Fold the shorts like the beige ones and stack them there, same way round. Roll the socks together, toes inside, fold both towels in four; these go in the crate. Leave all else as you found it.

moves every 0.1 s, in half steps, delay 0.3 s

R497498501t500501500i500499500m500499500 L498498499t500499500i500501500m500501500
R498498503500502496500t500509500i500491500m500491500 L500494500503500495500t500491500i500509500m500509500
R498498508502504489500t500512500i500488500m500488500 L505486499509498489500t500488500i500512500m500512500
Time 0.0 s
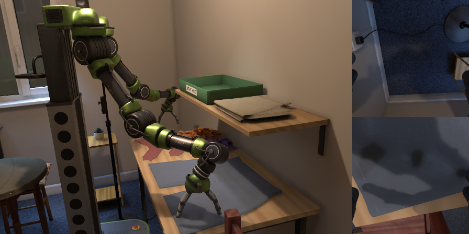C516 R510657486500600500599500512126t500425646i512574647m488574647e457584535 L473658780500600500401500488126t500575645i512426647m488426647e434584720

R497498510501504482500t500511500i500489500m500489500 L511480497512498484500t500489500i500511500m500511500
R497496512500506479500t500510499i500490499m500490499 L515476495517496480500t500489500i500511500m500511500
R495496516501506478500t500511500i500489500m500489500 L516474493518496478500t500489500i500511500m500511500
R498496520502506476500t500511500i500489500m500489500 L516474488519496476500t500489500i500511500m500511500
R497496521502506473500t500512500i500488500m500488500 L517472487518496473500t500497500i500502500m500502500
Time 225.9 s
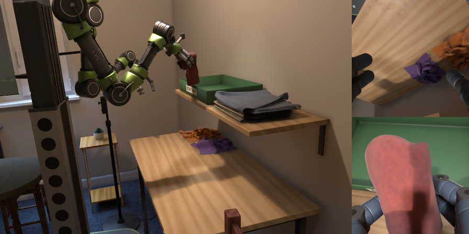C516 R514535622562571532546500411015t500485645i512516647m488518646e431556560 L449581706527594478558502581090t500554645i512446646m488447647e376561639

R566500506498510508500
R560504507497508510500
R557512510496506511500
R552520510495506513500
R548526509494506515500
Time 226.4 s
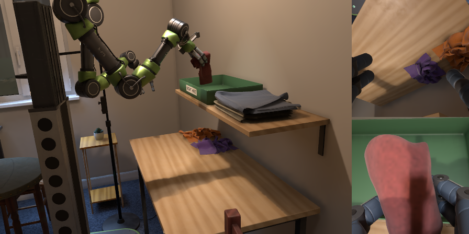C516 R530535623561575525538500408015t500485645i512516647m488518646e443550564 L449581706527594478558502581090t500554645i512446646m488447647e376561639

R546530508495506513500
R542532508495506513500
R540534507496504511500
R534532506497504510500
R523520504499502506500
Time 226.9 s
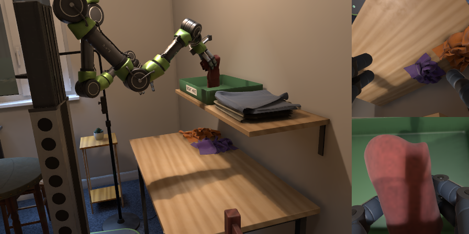C516 R542540625554582519534500406015t500485645i512516647m488518646e452543568 L449581706527594478558502581090t500554645i512446646m488447647e376561639

hold
hold
R497498498
hold
hold
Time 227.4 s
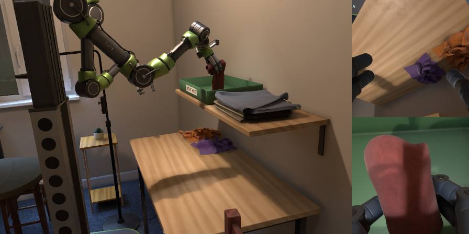C516 R548546627549585517532500405015t500485645i512516647m488518646e457540569 L449581706527594478558502581090t500554645i512446646m488447647e376561639

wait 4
R497500498
R498508496499502502500
R499518497
R500526496500502504500
R500532493500502504500
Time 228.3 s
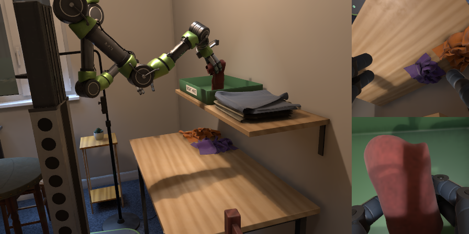C516 R547546627549585517532500405015t500485645i512516647m488518646e456540569 L449581706527594478559502581090t500554645i512446646m488447647e376561639

R499536490499502506500
R500538488499502506500
R502538485499502506500
R504538481501504505500
R504538477503504506500
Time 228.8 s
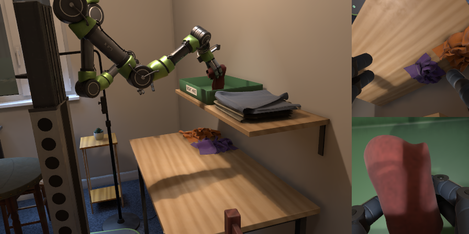C516 R548552626547587515531500405015t500485645i512516647m488518646e456540568 L449581706527594478558502581090t500554645i512446646m488447647e376561639

R504538473503504506500
R505538468503504506500
R507536465503504506500
R507534465500502504500
R507532465497500501500
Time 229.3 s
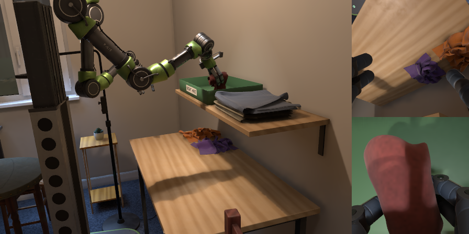C516 R549561622543589515528503404015t500485645i512516646m488518646e455542566 L449581706527594478558502581090t500554645i512446646m488447647e376561639

R506530466494500499500
R505528468494500499500
R505524471
R505522471
R506520474498500499500
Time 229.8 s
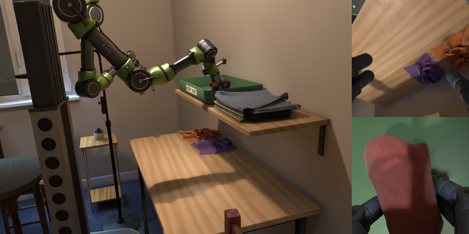C516 R551569614541590514527502404015t500485645i512516646m488517646e454543563 L449581705527594478558502581090t500554645i512446646m488447647e376561639

R504518477
R502512485
hold
hold
hold
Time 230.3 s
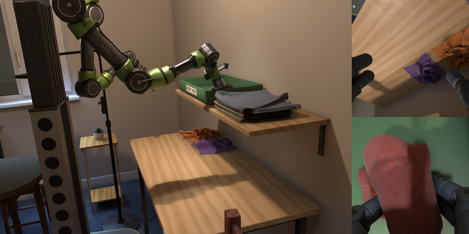C516 R552573609542590512527500404015t500485645i512516646m488517646e454544560 L449581705527594478558502581090t500554645i512446646m488447647e376561639

hold
Rt500492501i500507501m500507501
R497498501t500474503i500524502m500524502
Rt500462501i500534501m500534501
R496498502t500467499i500531499m500530499
R496498502t500481498i500519498m500518498
hold
